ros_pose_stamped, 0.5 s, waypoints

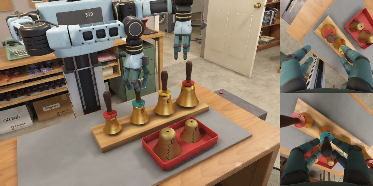R 430 99 216, -1 0 -100, -54 84 0, 29, tips 19 -23 131, 19 22 131, -19 22 131, -19 -22 131. L 398 337 287, 0 0 -100, 71 -70 0, 76, tips 18 46 131, 19 -46 131, -19 -45 131, -19 46 131. Base. Camera 1104 -212 599, -79 37 -49, 46 88 -6
right_pose: {position: {x: 0.4301, y: 0.0995, z: 0.2164}, orientation: {x: 0.279, y: -0.960, z: -0.001, w: 0.005}}
right_gripper: {position: 0.0291}
right_thumb: {thumb_x: 0.0187, thumb_y: -0.0235, thumb_z: 0.1306}
right_index: {index_x: 0.0186, index_y: 0.0218, index_z: 0.1310}
right_middle: {middle_x: -0.0186, middle_y: 0.0220, middle_z: 0.1309}
right_ring: {ring_x: -0.0186, ring_y: -0.0221, ring_z: 0.1310}
left_pose: {position: {x: 0.3975, y: 0.3369, z: 0.2874}, orientation: {x: 0.923, y: 0.385, z: 0.000, w: 0.002}}
left_gripper: {position: 0.0757}
left_thumb: {thumb_x: 0.0185, thumb_y: 0.0456, thumb_z: 0.1314}
left_index: {index_x: 0.0186, index_y: -0.0462, index_z: 0.1313}
left_middle: {middle_x: -0.0186, middle_y: -0.0445, middle_z: 0.1310}
left_ring: {ring_x: -0.0186, ring_y: 0.0464, ring_z: 0.1314}
base: {forward: 0.0000, left: 0.0000, turn_left: 0.000}

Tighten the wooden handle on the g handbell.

right_pose: {position: {x: 0.4302, y: 0.0995, z: 0.2163}, orientation: {x: 0.784, y: -0.620, z: -0.002, w: 0.005}}
right_gripper: {position: 0.0266}
right_thumb: {thumb_x: 0.0188, thumb_y: -0.0210, thumb_z: 0.1309}
right_index: {index_x: 0.0186, index_y: 0.0218, index_z: 0.1313}
right_middle: {middle_x: -0.0186, middle_y: 0.0216, middle_z: 0.1311}
right_ring: {ring_x: -0.0186, ring_y: -0.0216, ring_z: 0.1312}
left_pose: {position: {x: 0.4091, y: 0.3411, z: 0.2906}, orientation: {x: 0.600, y: 0.800, z: 0.000, w: 0.003}}
left_gripper: {position: 0.0351}
left_thumb: {thumb_x: 0.0185, thumb_y: 0.0237, thumb_z: 0.1315}
left_index: {index_x: 0.0186, index_y: -0.0244, index_z: 0.1313}
left_middle: {middle_x: -0.0186, middle_y: -0.0225, middle_z: 0.1311}
left_ring: {ring_x: -0.0186, ring_y: 0.0255, ring_z: 0.1314}
base: {forward: -0.0001, left: 0.0003, turn_left: 0.000}
